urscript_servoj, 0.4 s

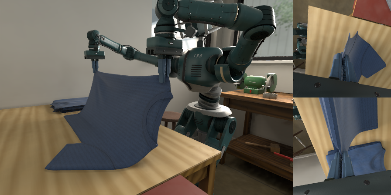R joints 110 47 -93 64 -83 106 -73, 543 -370 1063, -1 0 -100, 100 2 -1, 4. L joints 122 38 -113 74 -66 95 -57, 535 267 1061, 0 0 -100, 100 2 0, 5. Torso joints 335. Base. Camera 886 676 1101, -56 -81 -19, -82 57 1
servoj([1.9151, 0.8125, -1.6247, 1.1171, -1.4403, 1.8560, -1.2730]) # right
rq_move(245) # right
servoj([2.1241, 0.6713, -1.9757, 1.2900, -1.1520, 1.6501, -1.0017]) # left
rq_move(244) # left
set_torso([0.335])
set_base([0.000, 0.000, 0.0000])

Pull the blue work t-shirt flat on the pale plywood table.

servoj([1.9064, 0.8192, -1.6268, 1.1286, -1.4422, 1.8459, -1.2692]) # right
rq_move(240) # right
servoj([2.1202, 0.6758, -1.9821, 1.3014, -1.1540, 1.6383, -0.9978]) # left
rq_move(240) # left
set_torso([0.380])
